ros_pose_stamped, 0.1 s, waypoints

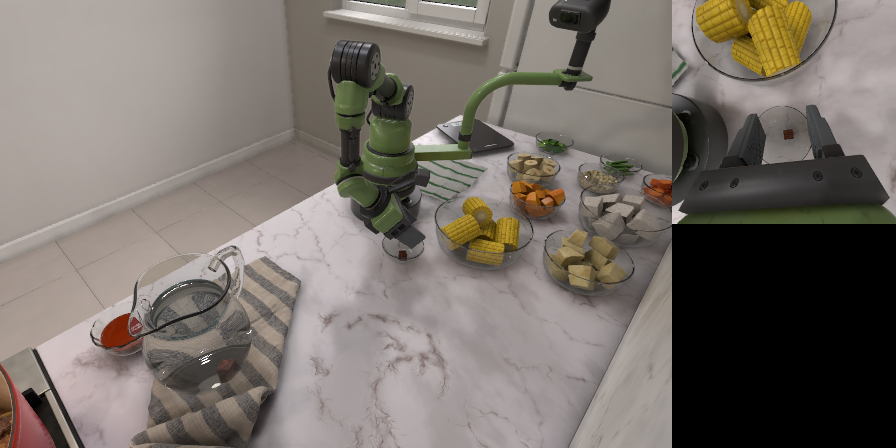R 204 17 82, -5 70 -71, 100 7 0, 51. Camera 838 -163 593, -79 3 -61, 5 100 -1
pose: {position: {x: 0.2041, y: 0.0170, z: 0.0823}, orientation: {x: -0.629, y: -0.677, z: -0.261, w: 0.279}}
gripper: {position: 0.0508}

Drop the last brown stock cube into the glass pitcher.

pose: {position: {x: 0.2032, y: 0.0186, z: 0.0803}, orientation: {x: -0.623, y: -0.682, z: -0.259, w: 0.281}}
